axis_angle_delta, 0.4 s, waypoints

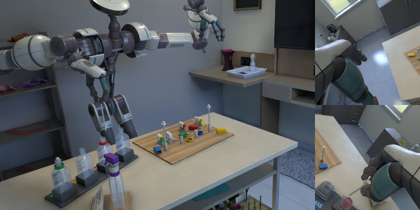R 620 -481 338, 0 1 -100, 94 35 1, 13, tips 22 41 153, 34 73 155, 9 74 154. L 544 364 468, 0 0 -100, -100 0 0, 119, tips 21 14 152, 30 -130 154, 6 -130 154. Base. Camera 1637 -1059 656, -72 63 -31, 68 73 -9

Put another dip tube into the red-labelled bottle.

right position: -0.3 -1.3 -1.8; rotation: -0.52 0.40 -0.76 0.7; gripper: 0.0; thumb: 0.1 0.7 -0.2; index: -0.1 -0.4 -0.1; middle: 0.0 -0.2 -0.1
left position: 0.1 0.0 0.0; rotation: 0.80 0.59 0.10 0.1
base: 0.0 0.0 0.0
